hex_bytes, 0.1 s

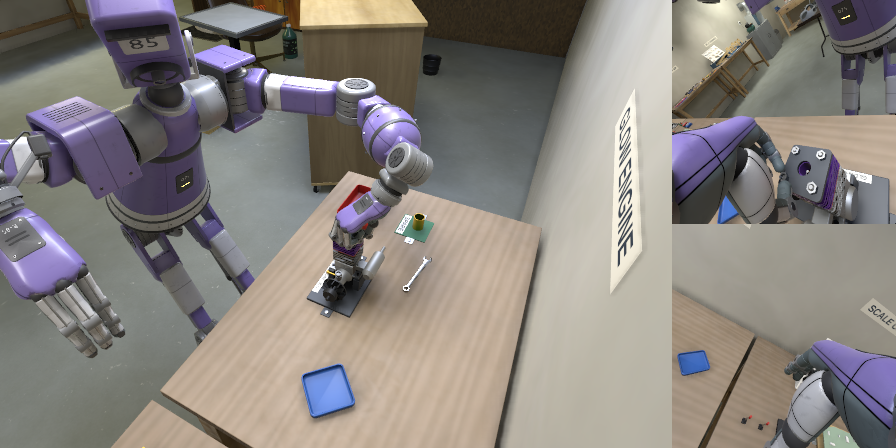R -311 411 299, 0 100 0, 79 0 -61, 96, tips 15 -12 123, 21 106 124, 4 106 125, -13 107 122. L 34 637 630, 0 100 0, 95 0 32, 4, tips 17 -33 107, 18 -61 107, 6 -43 74, -10 -40 66. Base. Camera 796, 0 68 74, 100 1 0

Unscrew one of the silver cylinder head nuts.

8008008008008008000008008008008008008008008008008008008008008008008028188BAF58800800800800800800800800800800800800800800800
